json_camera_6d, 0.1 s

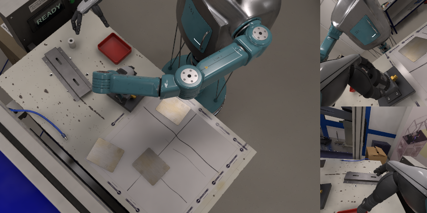R -265 -307 1308, 7 73 68, -95 25 -17, 96, tips 15 -12 123, 21 106 124, 4 106 125. L -133 -86 1313, -8 34 94, -55 77 -32, 60, tips 15 -9 125, 21 -84 126, 4 -85 125. Base. Camera 1324, 8 -34 -94
{"right": {"position": [-0.265, -0.307, 1.308], "rotation": [0.294, 0.635, -0.715, -0.953, 0.252, -0.169], "gripper": 0.096, "thumb": [0.015, -0.012, 0.123], "index": [0.021, 0.106, 0.124], "middle": [0.004, 0.106, 0.125]}, "left": {"position": [-0.133, -0.086, 1.313], "rotation": [0.834, 0.537, -0.127, -0.546, 0.772, -0.324], "gripper": 0.060, "thumb": [0.015, -0.009, 0.125], "index": [0.021, -0.084, 0.126], "middle": [0.004, -0.085, 0.125]}, "base": [0.000, 0.000, 0.000]}

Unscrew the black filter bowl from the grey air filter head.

{"right": {"position": [-0.265, -0.307, 1.307], "rotation": [0.294, 0.635, -0.715, -0.953, 0.252, -0.169], "gripper": 0.096, "thumb": [0.015, -0.012, 0.123], "index": [0.021, 0.106, 0.124], "middle": [0.004, 0.106, 0.125]}, "left": {"position": [-0.133, -0.086, 1.312], "rotation": [0.834, 0.537, -0.126, -0.547, 0.773, -0.323], "gripper": 0.053, "thumb": [0.015, -0.013, 0.125], "index": [0.021, -0.080, 0.126], "middle": [0.004, -0.081, 0.125]}, "base": [0.000, 0.000, 0.000]}
